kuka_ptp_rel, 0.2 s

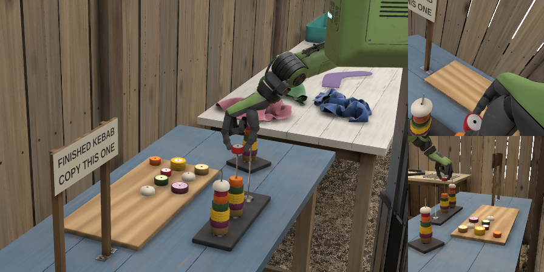R joints -49 44 137 -51 66, 264 -257 204, 7 20 -98, 94 -33 0, 15, tips 15 26 124, 15 67 125, 7 45 63, -10 43 56. Torso joints 925. Base. Camera 485 1280 802, -8 -93 -35, -100 8 3

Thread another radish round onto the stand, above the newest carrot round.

PTP_REL {A1 0.38, A2 -1.31, A3 -0.86, A4 0.32, A5 -0.94}
GRIP(0.2)
